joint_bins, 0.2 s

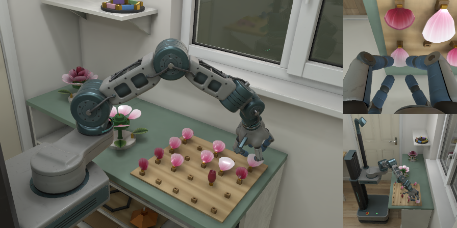R joints -10 65 49 78 -26 33 -81, 640 -331 102, 46 0 -89, 63 71 32, 40, tips 0 -30 158, 30 0 157, 0 29 158, -30 0 157. Torso joints 579. Base. Camera -369 -664 771, 73 51 -47, 59 -81 4

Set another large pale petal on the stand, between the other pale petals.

130 124 135 125 130 124 128 64 128 128 128 128 128 128 128 128 128 128 128 128 128 128 128 128
